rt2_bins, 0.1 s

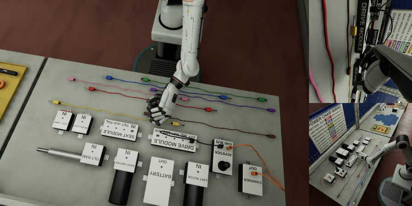R 671 -35 902, 27 -80 -54, 95 32 1, 13, tips 25 42 154, 25 91 156, 9 62 105, -14 57 94, -30 55 85. Base. Camera 968 47 1790, -37 -6 -93, -18 98 1

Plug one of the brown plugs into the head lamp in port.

0 127 126 121 128 128 128 231 128 128 128 128 128 128 128 128 128 128 128 128 128 128 128 128 128 128
